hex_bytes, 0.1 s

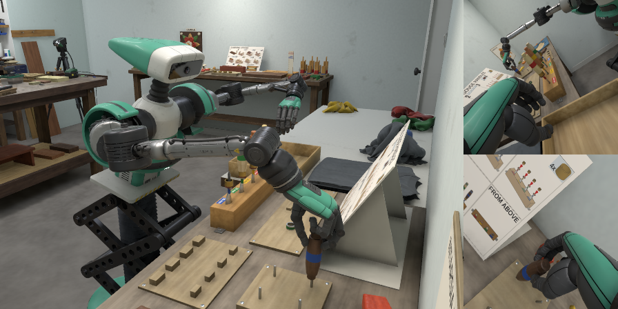R 160 405 678, 0 100 0, 99 0 -13, 20, tips 15 30 123, 24 66 125, 5 65 125, -10 40 62, -21 39 55. L 182 375 1399, -13 94 -32, 35 34 87, 34, tips 15 -22 125, 21 -71 125, 4 -71 126, -12 -72 122, -27 -74 109. Base. Camera 524, 0 32 95, 100 0 0

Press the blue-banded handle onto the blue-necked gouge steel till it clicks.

8677B3731800800800F2B8047E58108088108027FF80C8098018007F17F97FF7ED800800800800800800A4B800800800800800800800800800800800800800800800800800800
